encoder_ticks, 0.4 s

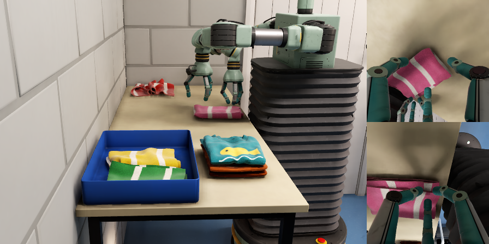R joints 74 37 -94 145 -143 102 106, 286 -106 48, 0 15 -99, -86 50 7, 24, tips 0 -20 147, 17 10 146, -17 10 147. L joints 93 11 -99 100 -119 97 44, 449 -17 102, 1 1 -100, 97 -25 1, 89, tips 0 53 147, 45 -26 146, -45 -26 147. Torso joints 324. Base. Camera 660 1574 506, -8 -95 -31, -100 8 1
2891,2473,976,3692,419,3204,3260,24,0,-20,147,17,10,146,-17,10,147,3109,2171,917,3181,696,3157,2552,89,0,53,147,45,-26,146,-45,-26,147,324,0,0,2048

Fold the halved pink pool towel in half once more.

2880,2468,976,3690,407,3207,3279,24,0,-20,146,18,10,146,-18,10,147,3109,2171,918,3182,696,3157,2552,90,0,53,146,46,-26,146,-46,-27,146,324,0,0,2048
